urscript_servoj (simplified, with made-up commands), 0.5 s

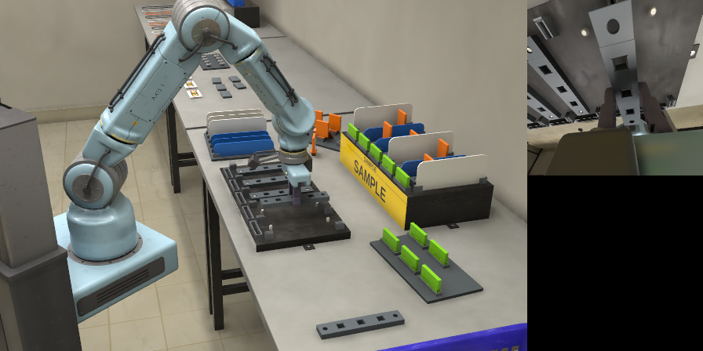R joints 51 31 24 117 -33 42 12, 435 -240 74, 0 0 -100, -57 -82 1, 29. Torso joints 468. Base. Camera -619 -1114 765, 67 61 -42, 67 -74 -1
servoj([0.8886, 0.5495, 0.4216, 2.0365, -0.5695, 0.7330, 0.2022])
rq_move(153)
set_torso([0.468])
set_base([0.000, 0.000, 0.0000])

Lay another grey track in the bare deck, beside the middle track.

servoj([0.7951, 0.5790, 0.4027, 2.0387, -0.5788, 0.6964, 0.2887])
rq_move(255)
set_base([0.000, 0.000, -0.0002])
